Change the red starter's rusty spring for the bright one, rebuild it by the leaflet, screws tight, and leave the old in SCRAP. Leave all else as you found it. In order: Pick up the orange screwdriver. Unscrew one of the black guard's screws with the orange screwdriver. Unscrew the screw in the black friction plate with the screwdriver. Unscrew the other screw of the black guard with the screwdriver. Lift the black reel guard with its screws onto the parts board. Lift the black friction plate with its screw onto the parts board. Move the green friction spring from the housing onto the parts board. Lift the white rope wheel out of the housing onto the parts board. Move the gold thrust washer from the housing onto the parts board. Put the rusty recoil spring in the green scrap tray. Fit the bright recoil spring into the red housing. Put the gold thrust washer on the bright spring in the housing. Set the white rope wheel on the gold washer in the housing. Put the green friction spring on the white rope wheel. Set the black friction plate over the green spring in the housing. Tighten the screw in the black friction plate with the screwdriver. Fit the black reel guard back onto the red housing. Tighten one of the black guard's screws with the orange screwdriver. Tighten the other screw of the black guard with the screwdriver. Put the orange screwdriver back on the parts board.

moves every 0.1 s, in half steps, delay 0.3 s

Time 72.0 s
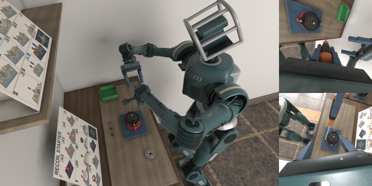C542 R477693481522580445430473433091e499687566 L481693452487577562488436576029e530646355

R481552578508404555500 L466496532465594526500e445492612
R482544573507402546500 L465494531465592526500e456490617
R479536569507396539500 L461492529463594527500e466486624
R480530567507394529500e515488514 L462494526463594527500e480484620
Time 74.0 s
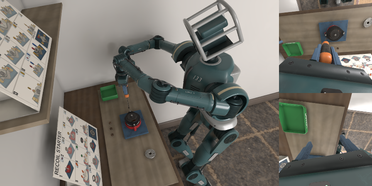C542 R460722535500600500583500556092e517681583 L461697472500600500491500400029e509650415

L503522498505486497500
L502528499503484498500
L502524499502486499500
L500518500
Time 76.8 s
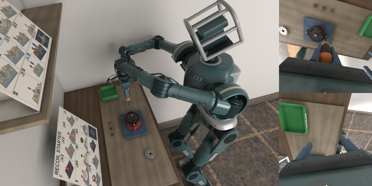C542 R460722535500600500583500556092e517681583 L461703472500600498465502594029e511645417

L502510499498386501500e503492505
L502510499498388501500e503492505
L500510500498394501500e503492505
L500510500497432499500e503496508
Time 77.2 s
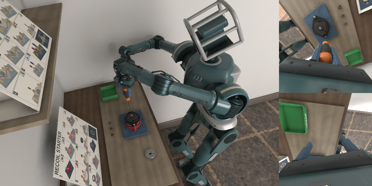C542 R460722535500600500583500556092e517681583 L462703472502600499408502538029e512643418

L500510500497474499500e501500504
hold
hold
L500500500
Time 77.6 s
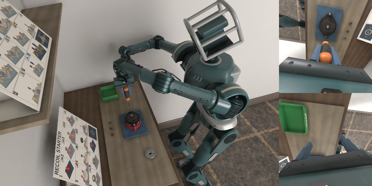C542 R460722535500600500583500556092e517681583 L462703472503600500402502479029e513641419

L498490501500508500500
L498488504500548500500
L499490503500592500500
L501496502500616500500e496508498
L500498500500620500500
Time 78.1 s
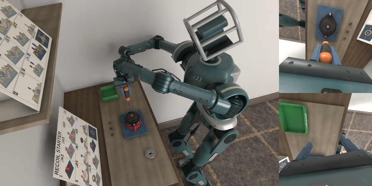C542 R460722535500600500583500556092e517681583 L462703472503600499402502481029e513641419

L500500500500622500500e497504495
L501500502499624498500
L498500501500622500500
L501500502502622499500e494510487
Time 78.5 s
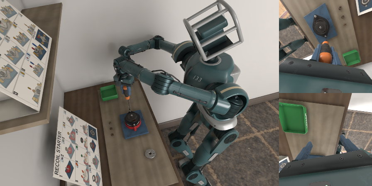C542 R460722535500600500583500556092e517681583 L461701472501600498415502553029e512642419

L502500499499620498500
L501500502500622500500e496506491
L501500502500620500500
L502500499500622500500
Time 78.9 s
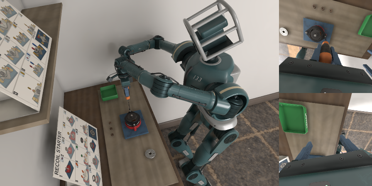C542 R460722535500600500583500556092e517681583 L461702473499600498477502597029e511644416

L502498499499622498500e496510491
L502498499499624498500
L501500502500624500500
L500500500500622500500e497512492
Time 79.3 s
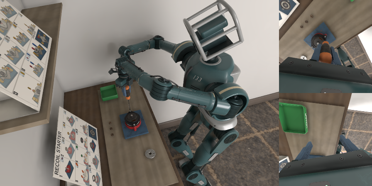C542 R460722535500600500583500556092e517681583 L462702473497600500568502573029e510647414

L501500497500622500500
L501498497500622500500e496506498
L500500500499622498500
L500500500499622498500
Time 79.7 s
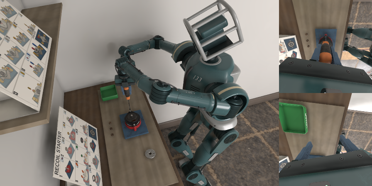C542 R460722535500600500583500556092e517681583 L462702473498600502600502492029e509649412

L500502500500622500500e496512505
L497500499500614500500
L499506498500574500500
L500512500
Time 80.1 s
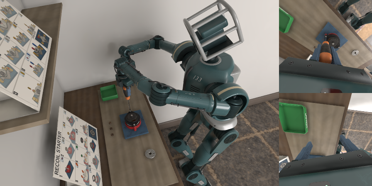C542 R460722535500600500583500556092e517681583 L462701472500600502566502425029e508652412

L500512500
L500510500500492500500
L501506502501452502500e499494496
L501506502501408502500
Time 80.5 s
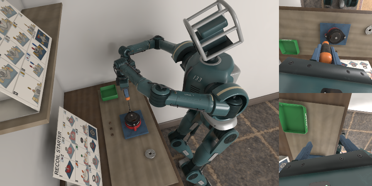C542 R460722535500600500583500556092e517681583 L462703472501600502507502400029e508654413

L501506502503384501500
L499506503502378499500e504490495
L499506503502374499500
L501506504500376500500
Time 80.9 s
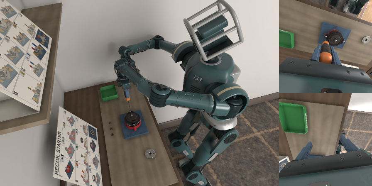C542 R460722535500600500583500556092e517681583 L462703472500600502539502408029e508653412

L501506504501376502500e502488503
L499506503503378501500
L499506503503376501500e503488508
L499506503503376501500
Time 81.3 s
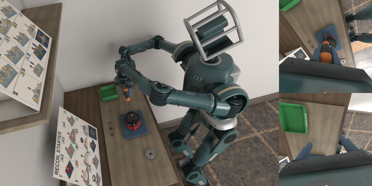C542 R460722535500600500583500556092e517681583 L462703472498600502596502472029e509651412

L499506503503376501500
L499506503503378501500e502490511
R500500500 L498506504503376501500
L498506504500376500500e507490514
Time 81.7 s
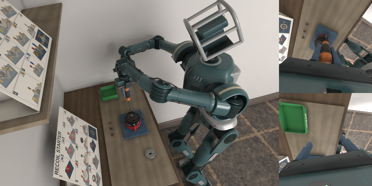C542 R460722535500600500583500556092e517681583 L462703472497600500583503556029e509648413

L498506501501376502500
L498506501501378502500
L498506501501376502500e504494509
L498506501501376502500
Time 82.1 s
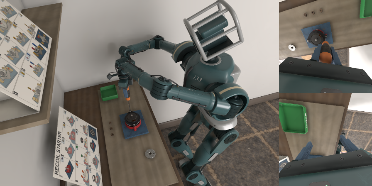C542 R460722535500600500583500556092e517681583 L462703472498600498509503600029e510646416

L500506500501376502500e504488507
L500506500501376502500
L500506500501376502500e505488504
L500506500501386502500
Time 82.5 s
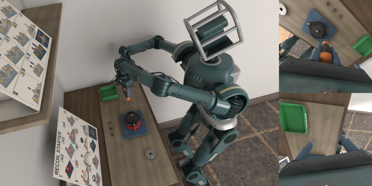C542 R460722535500600500583500556092e517681583 L461703472500600497437503578029e511644418

L501506502500426500500
L499508503500470500500
hold
hold
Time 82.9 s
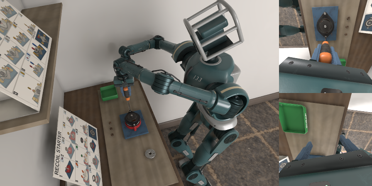C542 R460722535500600500583500556092e517681583 L461703472502600498400502501029e512642419

L500496500
L498488501500508500500
L499486503500548500500e502496503
L501492502500594500500
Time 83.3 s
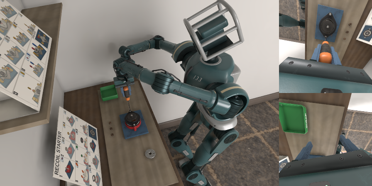C542 R460722535500600500583500556092e517681583 L462703472502600498402502478029e512642420

L500496500500616500500
L500500500500620500500e496504493
L501500502500622500500
L501498502500622500500
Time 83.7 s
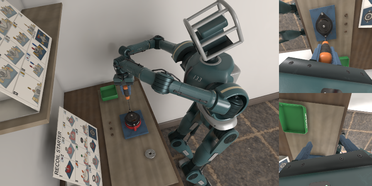C542 R460722535500600500583500556092e517681583 L461701472501600497403502523029e512642420

L500500500501622497500e495510489
L500500500501622497500
L501500502500622500500
L503500501500622500500e497508488
